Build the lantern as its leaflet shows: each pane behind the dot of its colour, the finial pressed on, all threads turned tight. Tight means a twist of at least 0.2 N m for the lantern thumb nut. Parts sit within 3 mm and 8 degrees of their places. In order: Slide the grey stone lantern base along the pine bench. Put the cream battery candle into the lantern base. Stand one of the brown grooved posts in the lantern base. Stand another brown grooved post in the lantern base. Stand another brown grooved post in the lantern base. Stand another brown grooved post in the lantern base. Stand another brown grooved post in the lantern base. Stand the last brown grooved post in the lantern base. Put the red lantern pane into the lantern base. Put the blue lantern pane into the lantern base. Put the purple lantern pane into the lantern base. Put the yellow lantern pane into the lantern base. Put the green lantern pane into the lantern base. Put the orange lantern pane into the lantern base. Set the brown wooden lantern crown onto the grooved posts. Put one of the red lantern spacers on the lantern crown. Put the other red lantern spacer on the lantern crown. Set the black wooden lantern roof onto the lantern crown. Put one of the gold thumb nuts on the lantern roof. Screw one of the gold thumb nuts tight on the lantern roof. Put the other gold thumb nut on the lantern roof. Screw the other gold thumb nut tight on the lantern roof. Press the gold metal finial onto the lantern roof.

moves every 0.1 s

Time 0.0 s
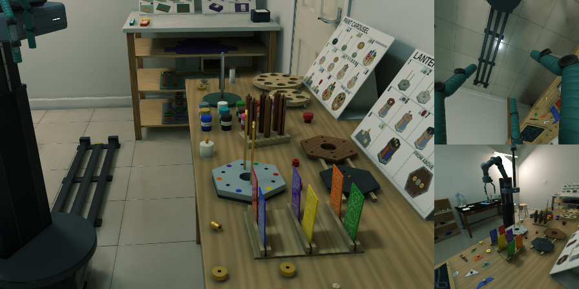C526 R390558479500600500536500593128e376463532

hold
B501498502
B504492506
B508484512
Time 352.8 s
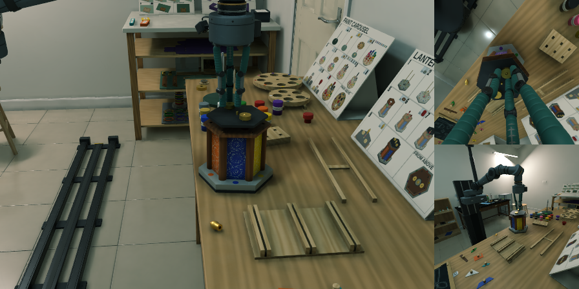C526 R507588494500600500506500600025e453510471

R499500501501555500500
R499500501501556500500
R499500501500556500500e498506506
R499500501500556500500
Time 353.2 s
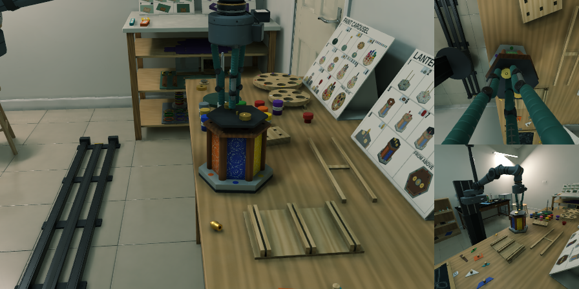C526 R507588494500600500578500562025e452511472

R500500501500556500500
R500500501500556500500
R500500501500555500500e498512505
R500500501500556500500
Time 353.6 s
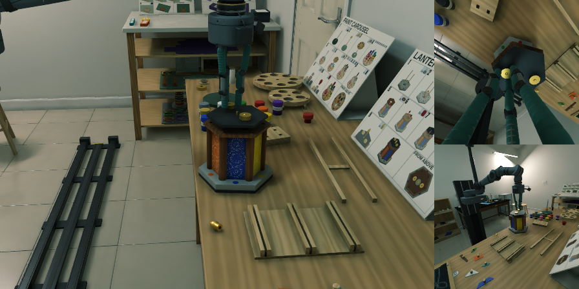C526 R507588494500600500598500483025e451514474

R500500501500556500500
R500500501500555500500
R500500501500556500500
R500500500500556500500
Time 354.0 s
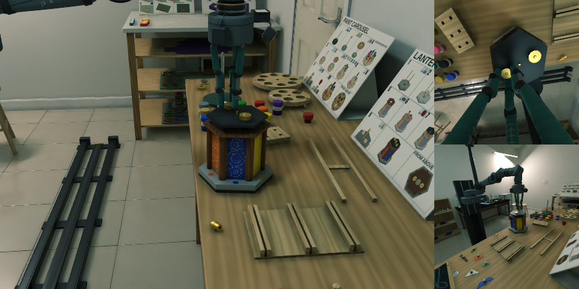C526 R507588494500600500552500415025e451519475

R500500500500552500500
R500500500500532500500
R500500500500511500500
R500500500500502500500
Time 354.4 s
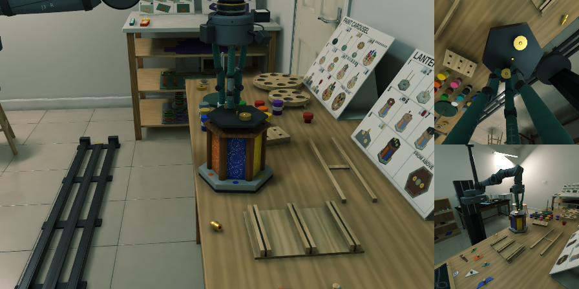C526 R507588494500600500505500400025e451522476

hold
R500500500500496500510
R500500500500476500507
R500500500500456500500e499493499
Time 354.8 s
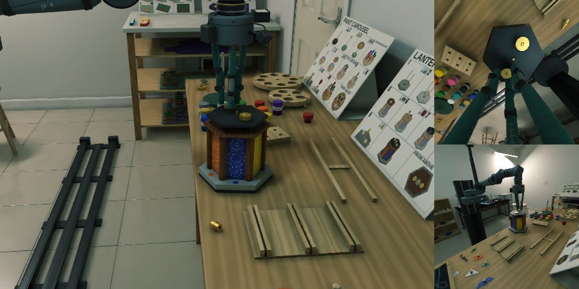C526 R507588494500600500520500402031e451521476

R500500500500446500500
R500500500500444500500
R500500500500444500500
R501500499500445500500
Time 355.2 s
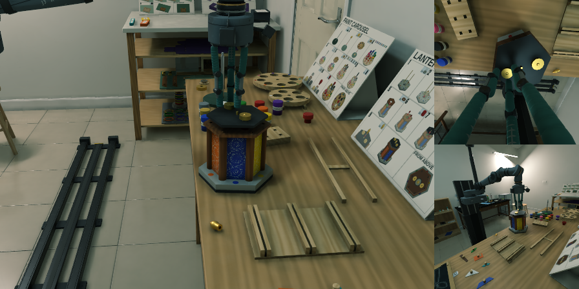C526 R507588494500600500586500448032e451516475

R500500500501445500500e500491497
R500499500501444500500
R500499500500444500500
R501500500500444500500
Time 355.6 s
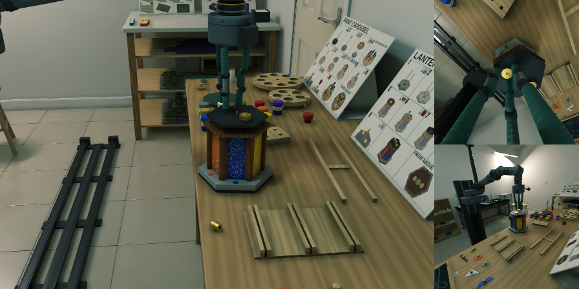C526 R507588494500600500596500530032e452512473

R501501500500444500500
R500500500501445500500
R500499501501444500500
R500500500500444500500
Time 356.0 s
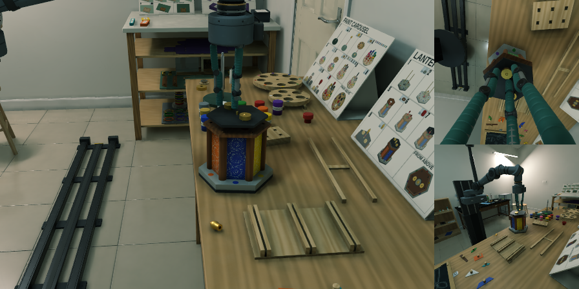C526 R507588494500600500541500591032e453510471

R500500500500444500500
R500500499500445500500
R500500500500445500500
R500500500500444500500
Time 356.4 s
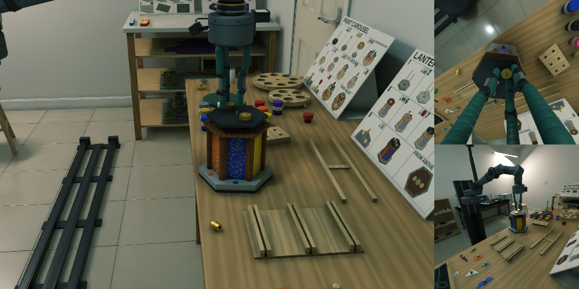C526 R507588494500600500459500591032e454509470

R500500500500444500500
R500500500500444500500
R500500500500444501500
R500500500500444501500
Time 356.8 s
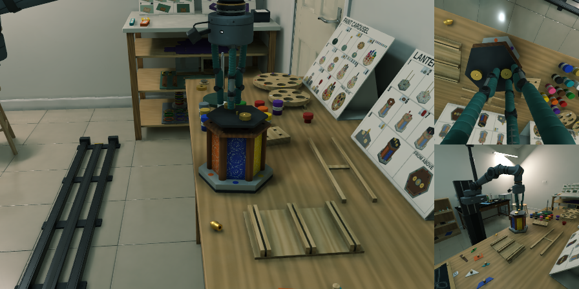C526 R507588494500600500408500540032e454510468

R500500500500444500500
R499500500500444500500
R499500499500445500500
R500500500500444500500
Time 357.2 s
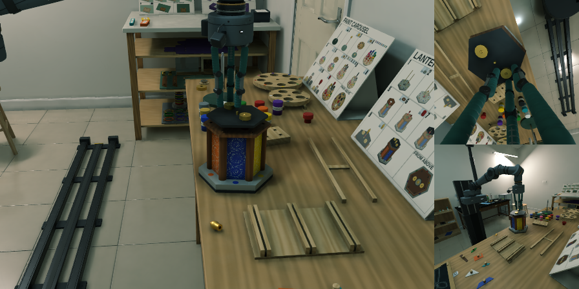C526 R507588494500600500414500449032e454510467

R501500500500444500500
R500501500500448500500
R499501500500468500500
R500500500500489500500
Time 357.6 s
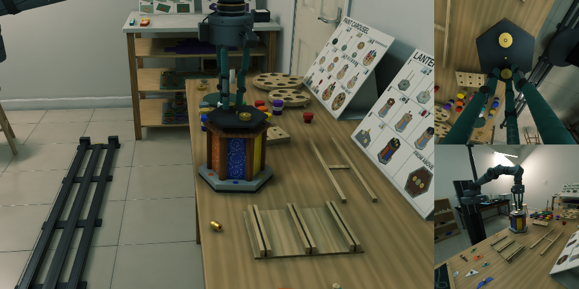C526 R507588494500600500467500405032e454510467

hold
hold
R500500500500524500489
R500500500500547500500
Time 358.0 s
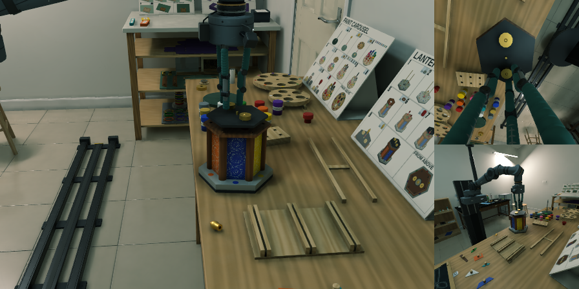C526 R507588494500600500465500406032e455510467

R500500500500555500500
R500500500500556500500
R500500500500556500500
R500500500500556500494
